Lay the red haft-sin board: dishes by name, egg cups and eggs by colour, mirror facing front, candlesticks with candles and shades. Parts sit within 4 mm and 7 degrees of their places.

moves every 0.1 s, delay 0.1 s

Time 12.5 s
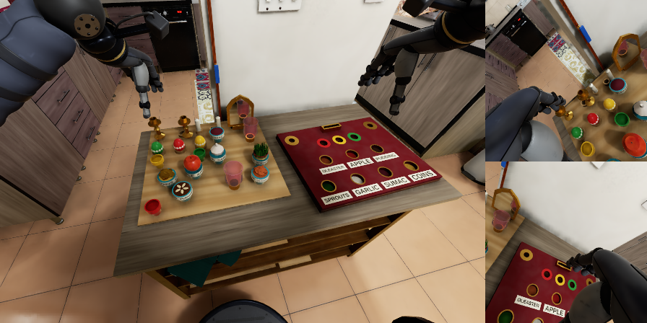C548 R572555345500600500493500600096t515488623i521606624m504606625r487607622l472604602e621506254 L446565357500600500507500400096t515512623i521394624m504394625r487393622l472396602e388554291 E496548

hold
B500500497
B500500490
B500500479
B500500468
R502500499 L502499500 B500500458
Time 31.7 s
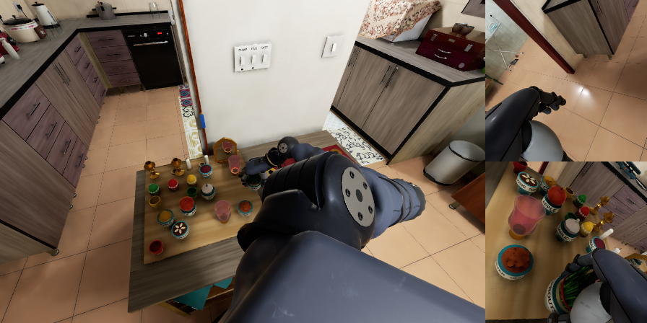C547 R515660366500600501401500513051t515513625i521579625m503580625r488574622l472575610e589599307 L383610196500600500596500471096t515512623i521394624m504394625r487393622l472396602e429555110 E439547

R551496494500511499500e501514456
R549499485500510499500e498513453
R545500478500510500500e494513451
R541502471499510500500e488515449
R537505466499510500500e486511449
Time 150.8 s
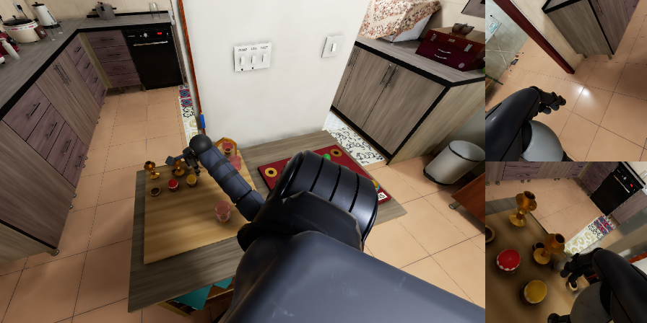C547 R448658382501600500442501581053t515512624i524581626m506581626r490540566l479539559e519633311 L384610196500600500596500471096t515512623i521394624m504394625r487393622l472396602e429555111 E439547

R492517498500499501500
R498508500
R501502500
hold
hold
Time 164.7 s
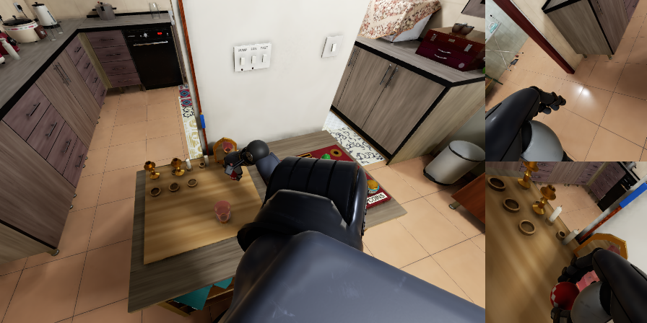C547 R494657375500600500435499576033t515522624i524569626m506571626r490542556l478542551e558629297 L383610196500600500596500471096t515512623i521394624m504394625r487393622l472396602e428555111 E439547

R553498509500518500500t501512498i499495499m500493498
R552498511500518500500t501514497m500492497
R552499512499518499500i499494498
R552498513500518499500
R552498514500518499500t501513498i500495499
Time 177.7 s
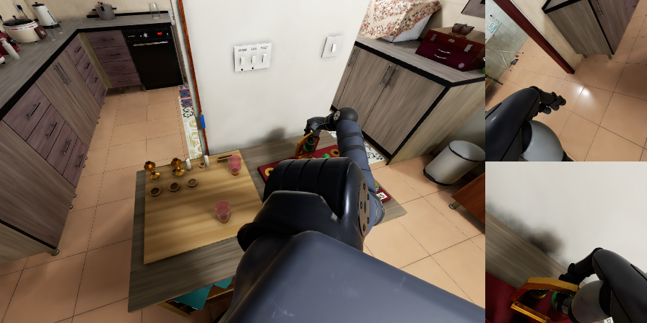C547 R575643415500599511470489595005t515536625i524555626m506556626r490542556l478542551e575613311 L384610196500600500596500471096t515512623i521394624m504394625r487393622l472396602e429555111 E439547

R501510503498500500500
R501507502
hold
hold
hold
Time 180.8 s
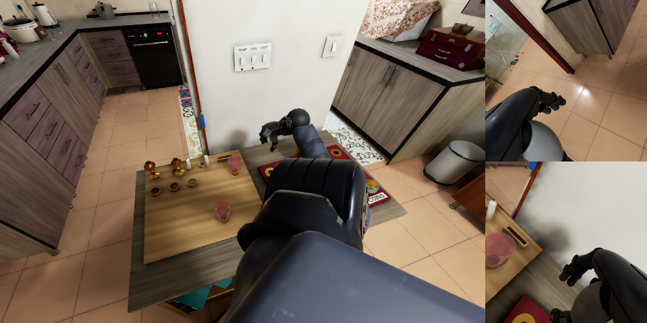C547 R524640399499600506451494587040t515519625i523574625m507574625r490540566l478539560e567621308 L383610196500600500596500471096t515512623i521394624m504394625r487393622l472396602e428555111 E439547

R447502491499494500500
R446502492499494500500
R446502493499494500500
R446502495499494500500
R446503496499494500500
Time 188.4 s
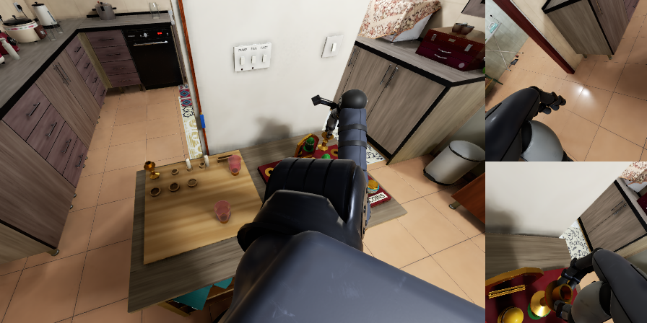C547 R591629407499600499540501592018t514531623i523564625m506564625r490543556l478542550e570616313 L383610196500600500596500471096t515512623i521394624m504394625r487393622l472396602e428555110 E439547

R544512528500512499500
R542517529500511499500
R539521529501510499500
R533527525501509498500
R527532521501507498500
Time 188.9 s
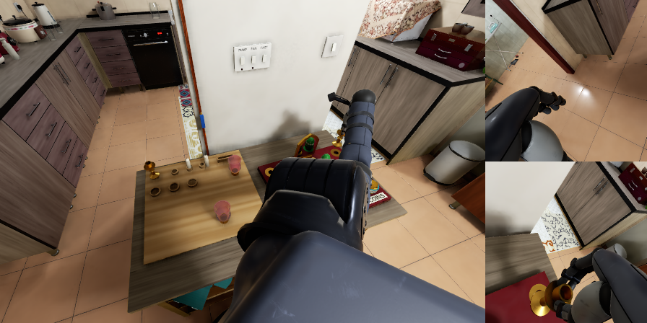C547 R614639423499600499558501582018t514531623i523564625m506564625r490543556l478542550e572604328 L383610196500600500596500471096t515512623i521394624m504394625r487393622l472396602e428555110 E439547

R517531513501505499500
R507525505
R501514501
R500504500
R500499500
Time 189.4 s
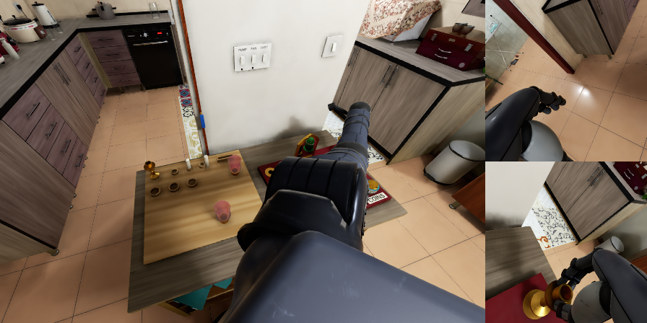C547 R620652427499600500562500578018t514531623i523564625m506564625r490543556l478542550e569595337 L383610196500600500596500471096t515512623i521394624m504394625r487393622l472396602e428555110 E439547

hold
hold
hold
R499502500
R498506500
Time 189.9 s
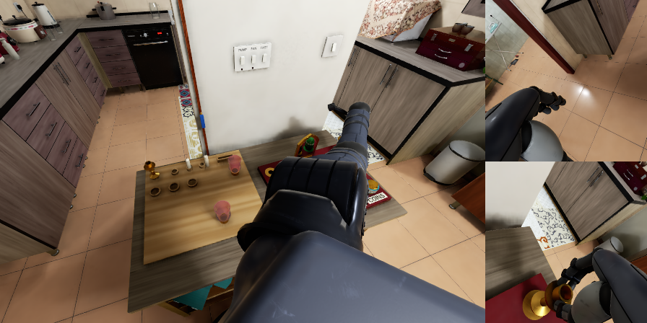C547 R620653427500600500562500578018t514531623i523564625m506564625r490543556l478542550e569595337 L383610196500600500596500471096t515512623i521394624m504394625r487393622l472396602e428555110 E439547

R498507500
R499507500
R500508500
R500510499
R500511499
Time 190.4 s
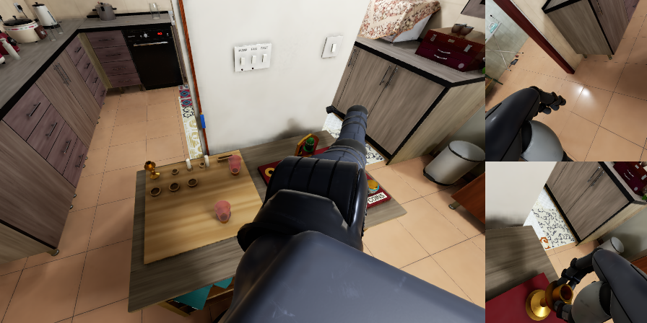C547 R620655428500600501562499578018t513531623i523564625m506564625r490543556l478542550e569594339 L384611196500600500596500471096t515512623i521394624m504394625r487393622l472396602e429555111 E439547

hold
Rt503514497i499492498
hold
R501510498
R501505498
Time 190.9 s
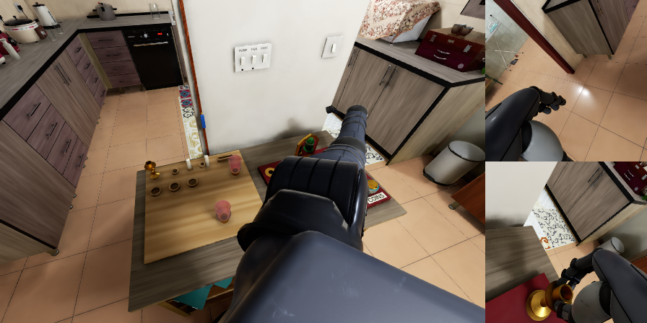C547 R620655429500600501562500578018t513531624i523564625m506564625r490543556l478542550e569594340 L384611196500600500596500471096t515512623i521394624m504394625r487393622l472396602e429555111 E439547

R501500499
R501494500
R500490499
R499490499
hold
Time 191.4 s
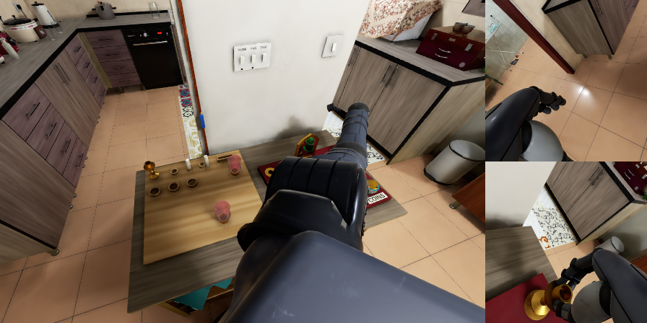C547 R620653427500600500562500578018t515531624i523564625m506564625r490543556l478542550e569596337 L383610196500600500596500471096t515512623i521394624m504394625r487393622l472396602e428555110 E439547

hold
hold
hold
hold
R500502498
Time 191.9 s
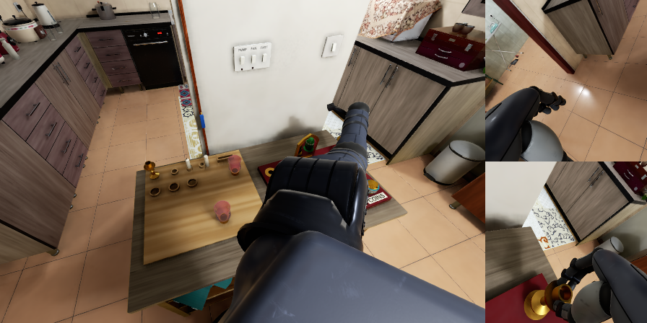C547 R620653427500600500562500578018t515531624i523564625m506564625r490543556l478542550e569596337 L383610196500600500596500471096t515512623i521394624m504394625r487393622l472396602e428555110 E439547

R501505498
R501508499
R500508500
R500508500
R500508500
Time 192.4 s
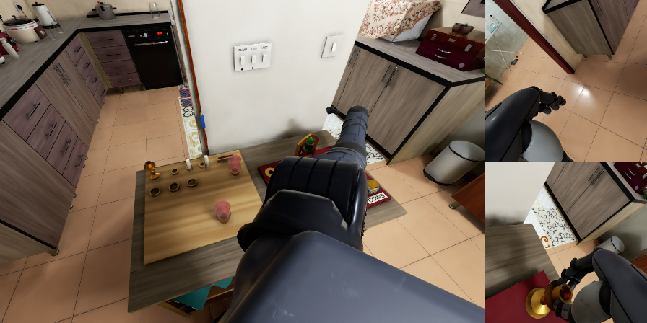C547 R620657427500600500562500578018t515531624i523564625m506564624r490543556l478542550e569595337 L383610196500600500596500471096t515512623i521394624m504394625r487393622l472396602e428555110 E439547

hold
hold
R500501499
hold
Rt501511496i499493498m500496498
Rt500504499i500498500m500498500
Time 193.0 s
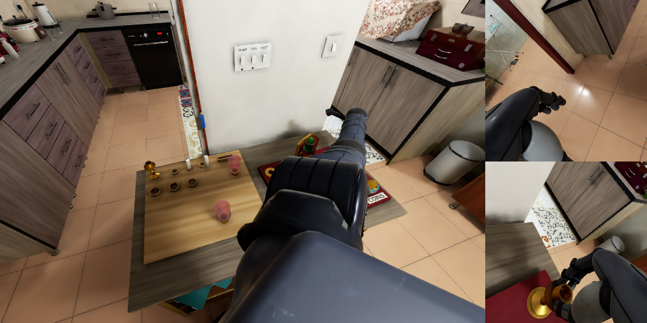C547 R620658427500600500562500578018t515531624i523564625m506564624r490543556l478542550e568595339 L383610196500600500596500471096t515512623i521394624m504394625r487393622l472396602e428555110 E439547

Rt500499500i500501500m500501500
Rt500498500i500502500m500502500
Rt500497500i500504500m500504500
R500501500t500496500i500504500m500505500
Rt500489500i500509500m500508500r500500503l500498504
Ri500509500r500499504l500499503
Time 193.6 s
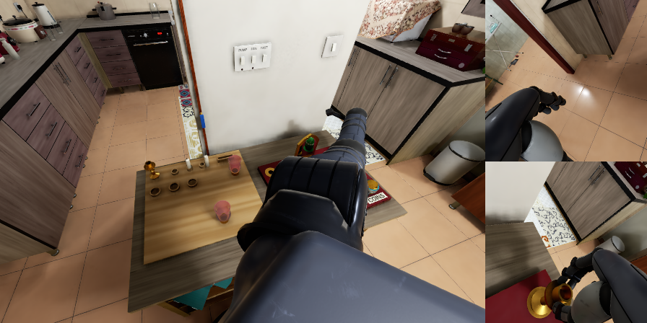C547 R620658427500600500562500578025t514528624i524568625m506568625r490543556l478542550e568595338 L383610196500600500596500471096t515512623i521394624m504394625r487393622l472396602e428555110 E439547

Rt501494500i500509500m500504501r500498507l501498506
Ri500503500r500499504l501499503
R500498500i500499500r500501503l500500502
R500488500i500497500r500500502l500500502
R498476500
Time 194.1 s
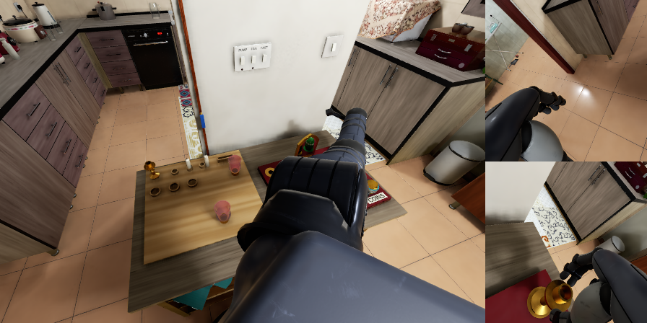C547 R620658427500600500562500578042t515519624i524577625m506574625r490541563l478540556e568595338 L383610196500600500596500471096t515512623i521394624m504394625r487393622l472396602e428555110 E439547

R489465498500498500500
R478459495500495500500r500500502l500500502
R467461494500493500500r500500502
R459468494500492500500r500499501
R454475493500491501500l501500501
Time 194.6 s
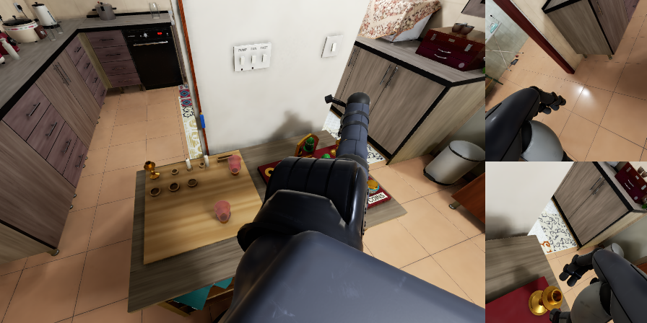C547 R611640426501600501557499582041t515519624i524575625m506574626r490541566l478539559e570603331 L383610196500600500596500471096t515512623i521394624m504394625r487393622l472396602e428555111 E439547

R451480493499490501500e497512489
R450483492499489501500
R449486492500489501500
R448488492500489501500
R447490492499489500500
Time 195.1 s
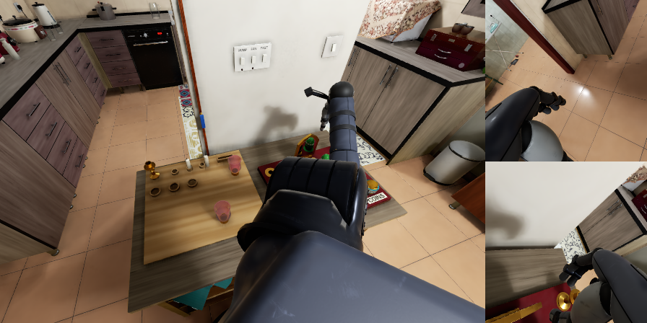C547 R585629421500600501541499591041t515519624i524575625m506574626r490540566l479539560e567610325 L383610196500600500596500471096t515512623i521394624m504394625r487393622l472396602e428555111 E439547

R447491493499489500500
R448492492500489501500
R448492492500489501500
R448493492499489501500
R448494492499489501500e494501505
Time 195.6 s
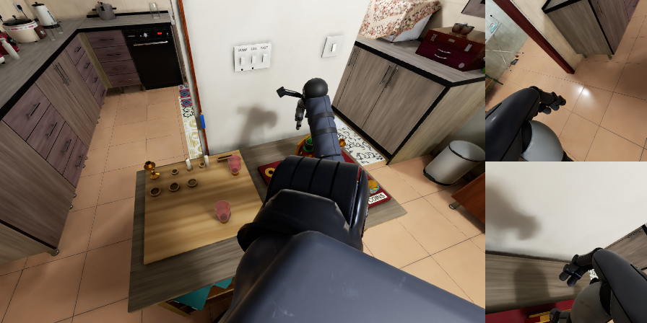C547 R556623417501600501521499598041t515519624i524575625m506574626r490540566l479539560e563615324 L383610196500600500596500471096t515512623i521394624m504394625r487393622l472396602e428555110 E439547

R447494492500489501500
R448496492500489500500
R448497492500490500500
R448498492500490501500
R448499491500489501500
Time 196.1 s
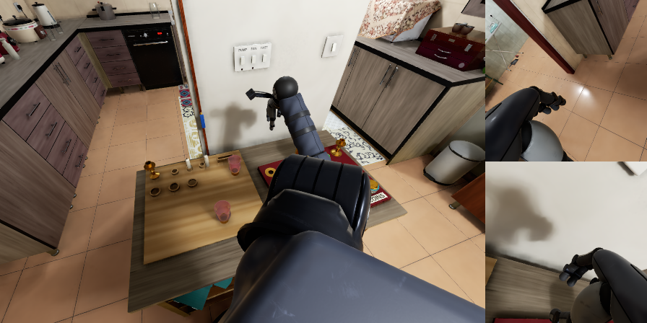C547 R527621412501600500501499600041t515519624i524575625m506574626r490540566l479539560e558615327 L383610196500600500596500471096t515512623i521394624m504394625r487393622l472396602e428555110 E439547

R448501491500489501500
R448502492499489501500
R448503492499489500500
R448504491500489500500
R448505491500489501500
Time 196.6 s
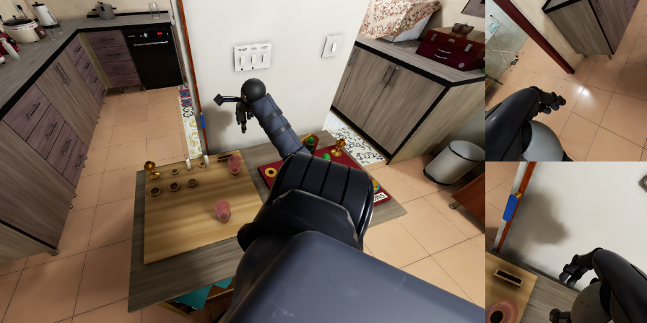C547 R497621407501600500480500598041t515519624i524575625m506574626r490540566l479539560e549615333 L383610196500600500596500471096t515512623i521394624m504394625r487393622l472396602e428555111 E439547

R448507492500490501500
R448508492500490501500
R449509491500489501500
R449510492500489501500
R449510492500490500500
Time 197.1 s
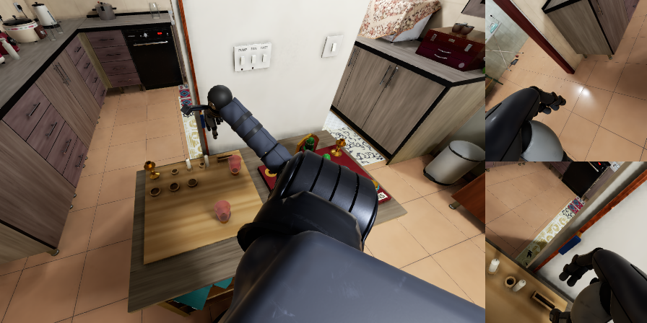C547 R468625402500600500461500592041t515519624i524575625m506574626r490540566l479539560e536614338 L384610196500600500596500471096t515512623i521394624m504394625r487393622l472396602e428555110 E439547

R449511492500490500500
R450512492500489501500
R449513491500489501500
R450514491501490501500
R450515492501490501500
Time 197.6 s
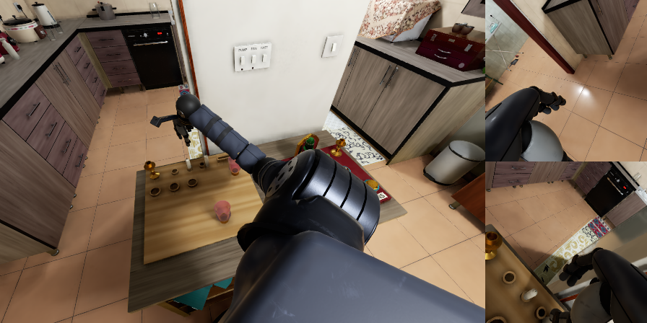C547 R440632398501600499443501582041t515519624i524575625m506574626r490540566l479539560e518614340 L384610196500600500596500471096t515512623i521394624m504394625r487393622l472396602e428555110 E439547

R451516492500490501500
R451518492500490501500
R452521492500490500500
R455524493500491500500
R459526494500492501500
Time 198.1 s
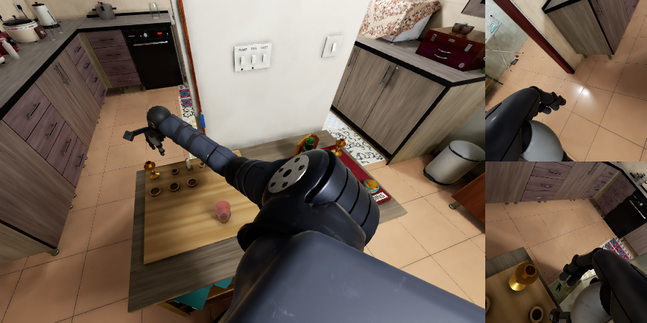C547 R412641393501600500428501569041t515519624i524575625m506574626r490540566l479539560e497610338 L384610196500600500596500471096t515512623i521394624m504394625r487393622l472396602e428555110 E439547

R472525495500494501500
R485521497
R495513499500499501500
hold
R501501500
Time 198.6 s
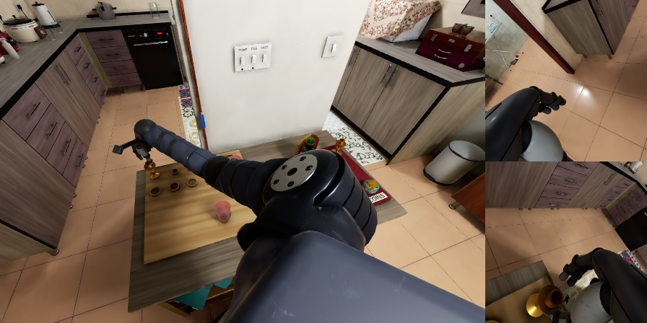C547 R399653391500600500422500562041t515519624i524575625m506574626r490540566l479539560e486607335 L384610196500600500596500471096t515512623i521394624m504394625r487393622l472396602e429555111 E439547

hold
R500501500
R501506500
R501511500
R501513500
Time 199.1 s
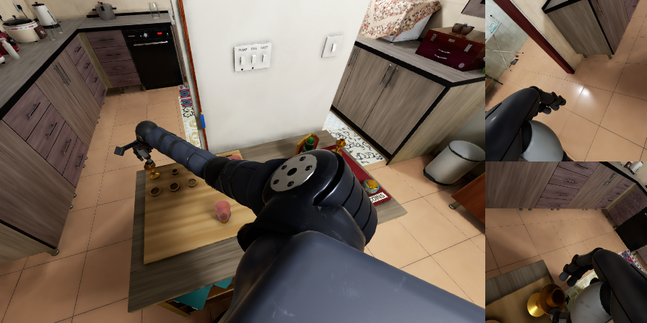C547 R399655391500600500422500562041t515519624i524575625m506574626r490540566l479539560e486607334 L384610196500600500596500471096t515512623i521394624m504394625r487393622l472396602e429555111 E439547

R500511500
R500507500
hold
hold
Rt500504500i500496500m500495500
Rt500512500i500488500m500487500
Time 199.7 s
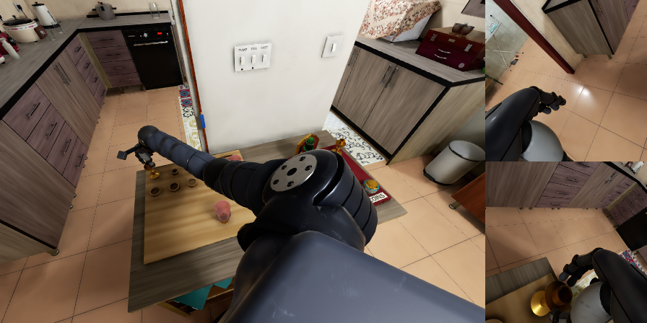C547 R399659391500600500422500562041t515519624i524575625m506574626r490540566l479539560e486608334 L384610196500600500596500471096t515512623i521394624m504394625r487393622l472396602e429555111 E439547

Ri500488500m500487500
Rt500511500i500488500m500492500
Rt500499500i500494500m500499499
Rt500503498i499499499m500497498l500500499
Rt501510497i499497498m500494497r500500498l500500498
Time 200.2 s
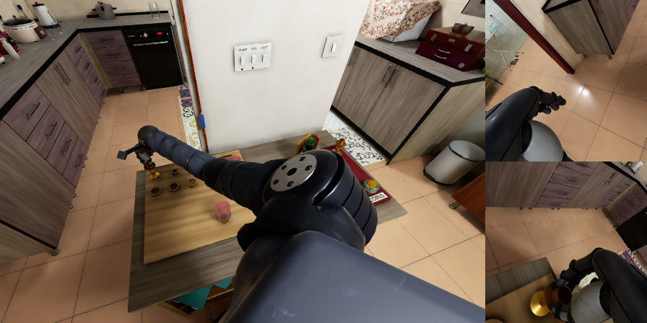C547 R399659391500600500422500562021t515527625i524562626m506563626r490540566l479539560e486608334 L383610196500600500596500471096t515512623i521394624m504394625r487393622l472396602e428555111 E439547

Rt501514496i499497498m500494498r500500497l500500497
R500498499t501512497i499495498r500500497
R501488499t501512497r500500497l501500497
R503477499501501500500m499493498r500500497
R515471493501503500500t501514496i499494498r500500497l501501498
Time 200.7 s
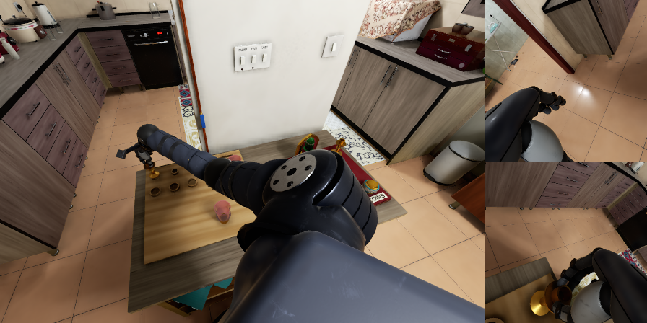C547 R400656391500600500422500562019t515529624i524563625m506562625r490540562l479540556e486608333 L384610196500600500596500471096t515512623i521394624m504394625r487393622l472396602e429555110 E439547

R530471485500505500500t501515496i499493498m500492497r500500497l500500498
R542477481499507500500t501516495i499492498l500500498
R547485480499509500500m500491496r500501497l500500498
R550492481500509500500l500501498
R551495484500509500500
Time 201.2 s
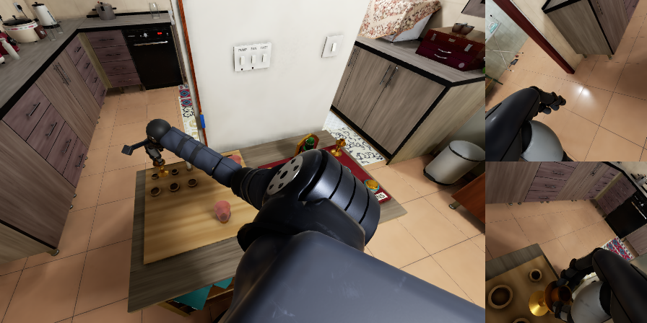C547 R419644382500600500430499572018t515529624i524562625m506562626r490540558l479540553e504617333 L383610196500600500596500471096t515512623i521394624m504394625r487393622l472396602e428555110 E439547

R551497486499510499500
R552498487499510499500r499501499l500501499
R553499490500510500500e546505490
R554500492500510500500
R554499495499510499500r500502500
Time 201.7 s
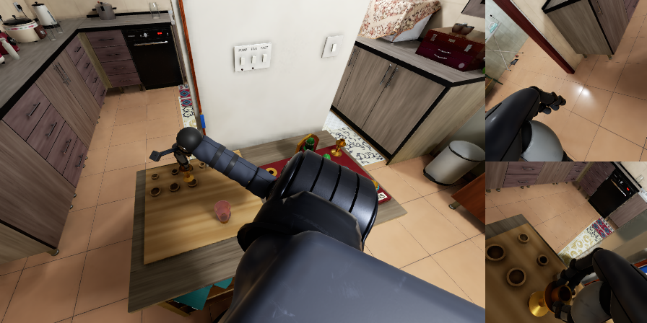C547 R447644375499600501445499583018t515529624i524562625m506562625r490541556l478542551e529624328 L384611196500600500596500471096t515512623i521394624m504394625r487393622l472396602e429555110 E439547

R554500497499510499500
R553500500500510499500
R554500503500510499500
R554499506500510500500
R553499508500510500500
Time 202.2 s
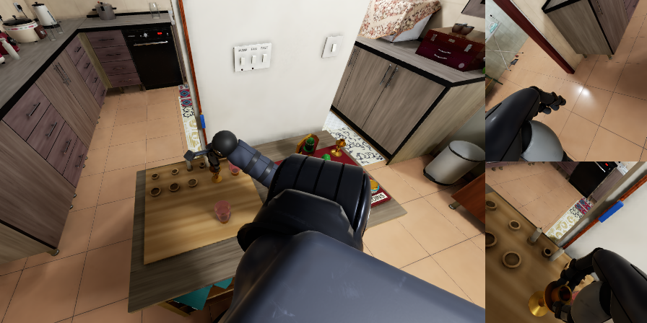C547 R477644375500600500462500592018t515529624i524562625m506562625r490543556l478542551e552624318 L384611196500600500596500471096t515512623i521394624m504394625r487393622l472396602e429555110 E439547

R552499510500510499500
R552500512500509499500
R551501515500509500500
R550501517500510500500
R549502519500510499500
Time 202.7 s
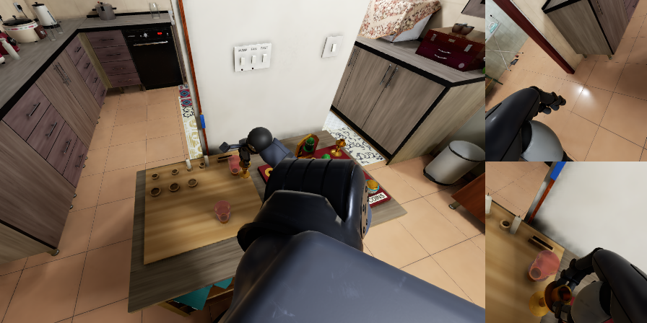C547 R506644382499600500479500598018t515529624i524562625m506562625r490543556l478542551e567621307 L383611196500600500596500471096t515512623i521394624m504394625r487393622l472396602e428555110 E439547

R548504521500509499500
R546508522500509500500
R542512521500508500500
R531515516500505499500
R517515510500503499500e503499498
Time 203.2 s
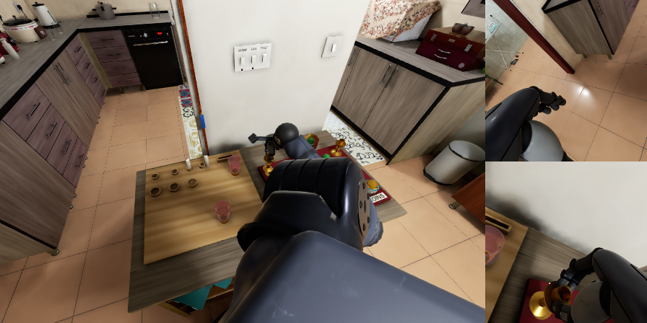C547 R531649393500600500495500600018t515529624i524562625m506562625r490543556l478542551e573619302 L383611196500600500596500471096t515512623i521394624m504394625r487393622l472396602e428555110 E439547

R506509504e501500499
R501502501501501500500e500500499
hold
hold
hold
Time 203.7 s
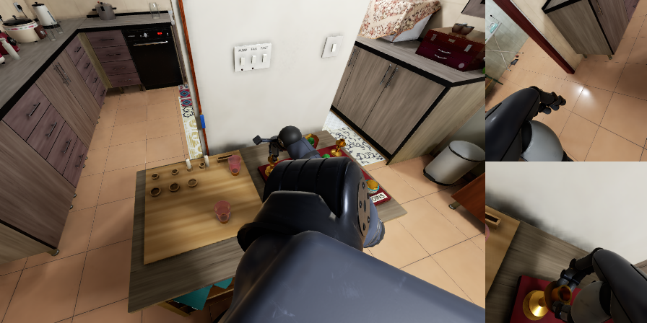C547 R534652395500600500498500600018t515529624i524562625m506562625r490543556l478542551e574618301 L383611196500600500596500471096t515512623i521394624m504394625r487393622l472396602e429555110 E439547

hold
R500503500
R500506500
R500508500
R500508500
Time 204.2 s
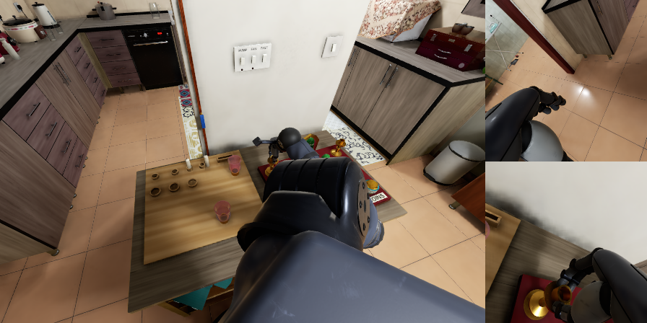C547 R534655395500600500498500600018t515529624i524562625m506562625r490543556l478542551e573619301 L383611196500600500596500471096t515512623i521394624m504394625r487393622l472396602e428555110 E439547

R500508500
R500506500
R500503499
hold
R500500499500500499500
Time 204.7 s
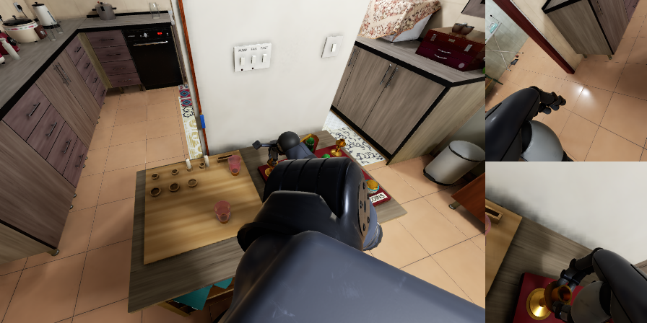C547 R534658395500600500498500600018t515529624i524562625m506562625r490543556l478542551e572620300 L383611196500600500596500471096t515512623i521394624m504394625r487393622l472396602e428555110 E439547

hold
hold
Rt501512497i499494498m500494498
R501501500t500504499i500498499m500498499
Rt500499500i500501500m500501500
Rt500498500i500502500m500502500
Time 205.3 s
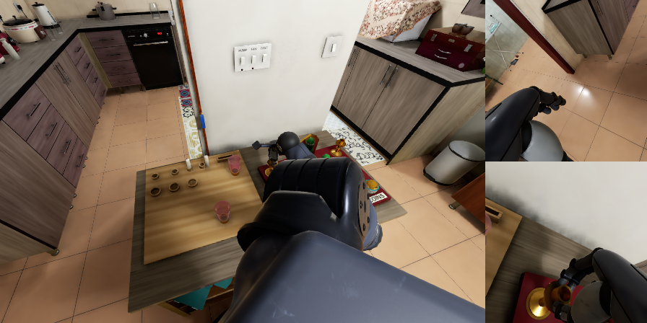C547 R534658395501600500498500600019t515528624i524563625m506562625r490543556l478542551e572620300 L384611196500600500596500471096t515512623i521394624m504394625r487393622l472396602e428555111 E439547

Rt500497500i500504500m500503500
Rt500496500i500504500m500504500
R500500500t500490500i500509500m500510500r500498503l501498502
Rt500489500r500499503l501497503
Rt500496500i499506500m500508500r500498507l500498505
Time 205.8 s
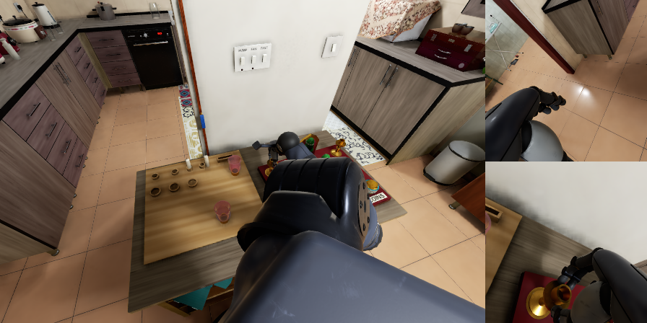C547 R534658395501600500498500600034t515521624i524570625m506570625r490542558l479541552e572620300 L383611196500600500596500471096t515512623i521394624m504394625r487393622l472396602e428555110 E439547

Rm500503500r500500504
R499498501r500500504l500500502
R493491501500499500500r500500502l501500502
R485484501500498500500r500500502
R470483502500497500500r500500502
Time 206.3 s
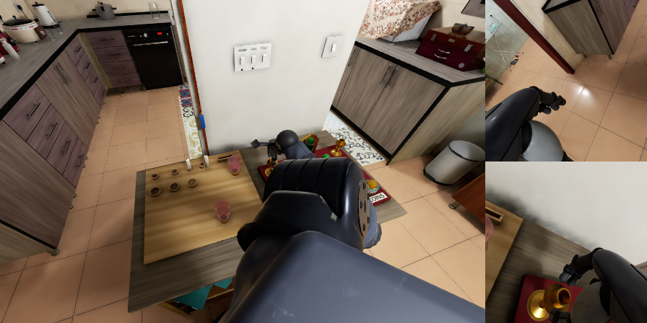C547 R532656395501600500497500600041t515519624i523574625m506575625r490541564l479539557e572620301 L383611196500600500596500471096t515512623i521394624m504394625r487393622l472396602e428555110 E439547

R457486504500496500500l500500502
R450490505500495500500r500499501
R448494505500494500500r500499501
R448497504500494501500
R449499504500495501500e475501525
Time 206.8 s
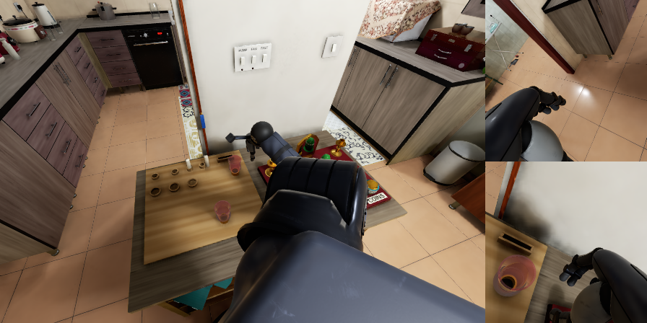C547 R507650397501600500488500599041t515519624i523574625m506575625r490540566l479539559e563621313 L384611196500600500596500471096t515512623i521394624m504394625r487393622l472396602e429555110 E439547

R448500504500495500500
R448500505500495500500
R448500505500494501500
R449500504500494501500
R449501504500495501500
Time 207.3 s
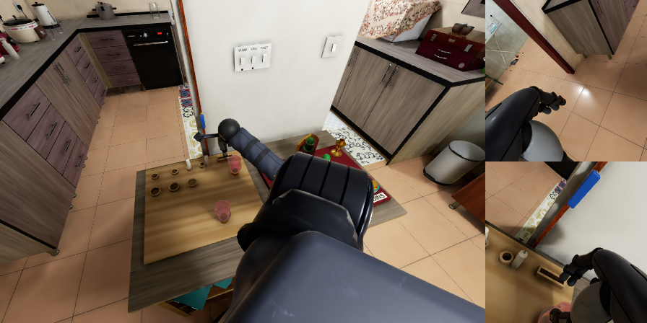C547 R478650400501600500477500597041t515519624i523574625m506575625r490540566l479539559e546622326 L384610196500600500596500471096t515512623i521394624m504394625r487393622l472396602e429555110 E439547

R449501504500495500500
R448503504500494500500
R449505504500494501500
R450509504500495501500
R454513503500496501500
